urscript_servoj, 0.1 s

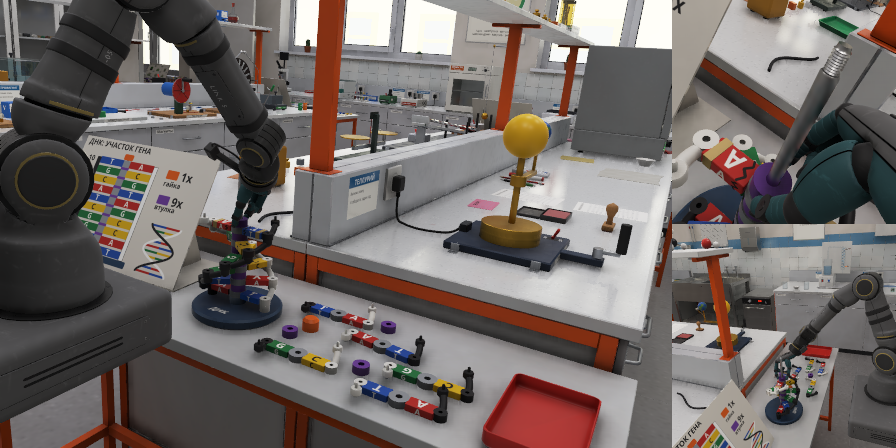R joints 26 17 13 124 72 32 -78, 469 35 189, -8 41 -91, 98 19 0, 14, tips 13 20 105, 12 58 106, 5 37 62. Torso joints 573. Base. Camera -341 -646 487, 83 49 -27, 52 -85 7
servoj([0.4475, 0.3041, 0.2340, 2.1610, 1.2567, 0.5520, -1.3532])
rq_move(210)
set_thumb([0.013, 0.020, 0.105])
set_index([0.012, 0.058, 0.106])
set_middle([0.005, 0.037, 0.062])
set_torso([0.573])
set_base([0.000, 0.000, 0.0000])

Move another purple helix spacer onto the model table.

servoj([0.4361, 0.2570, 0.2210, 2.1532, 1.1942, 0.5785, -1.2668])
rq_move(255)
set_thumb([0.014, 0.032, 0.101])
set_index([0.014, 0.045, 0.102])
set_middle([0.005, 0.037, 0.059])
set_base([0.000, 0.000, 0.0001])
